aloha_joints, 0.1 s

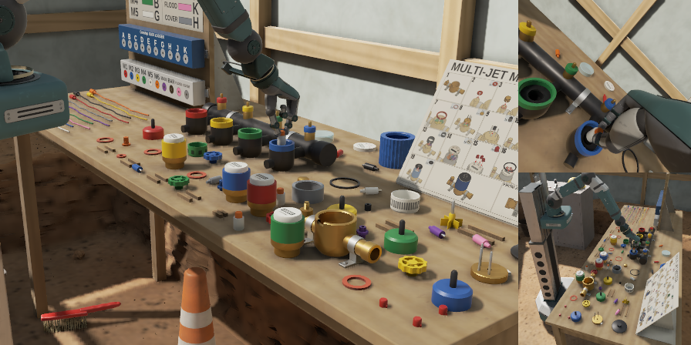R joints 16 50 96 -4 0, 664 -160 94, 0 0 -100, 96 -28 0, 1, tips 15 35 124, 16 59 125, 7 45 63. Torso joints 724. Base. Camera -555 -1088 504, 73 60 -32, 63 -77 1
[0.283, 0.873, 1.684, -0.062, 0.001, 0.02, 0.015, 0.035, 0.124, 0.016, 0.059, 0.125, 0.007, 0.045, 0.063, 0.724, 0.000, 0.000, 0.000]

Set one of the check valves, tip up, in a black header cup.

[0.284, 0.921, 1.674, -0.106, 0.001, 0.00, 0.017, 0.048, 0.120, 0.018, 0.047, 0.121, 0.007, 0.045, 0.063, 0.724, 0.000, 0.000, 0.000]
